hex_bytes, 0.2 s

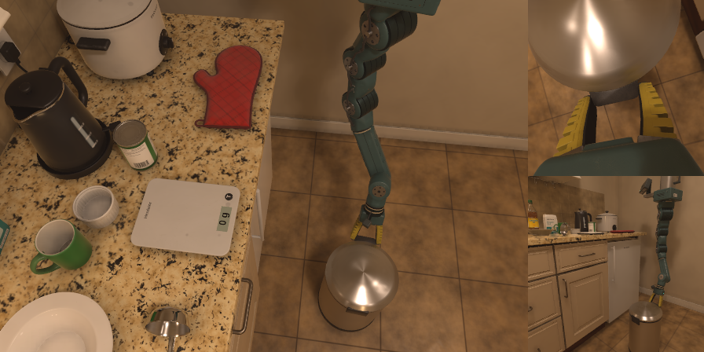R 319 1412 567, -10 89 -44, -98 -1 22, 68. Base. Camera 1760, -3 86 51, 100 3 0

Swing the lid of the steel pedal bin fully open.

85680177B8107EF8075E1800800800
